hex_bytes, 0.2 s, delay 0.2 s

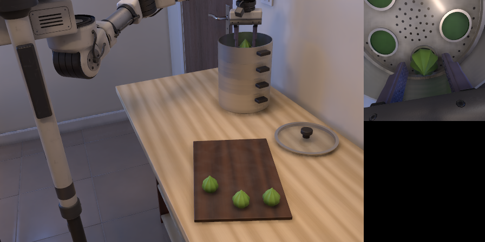R 208 429 1339, 1 100 0, -98 1 18, 52. Base. Camera 644, -3 48 87, 100 6 0

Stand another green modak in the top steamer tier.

96282470C7FD8007B987E800800800
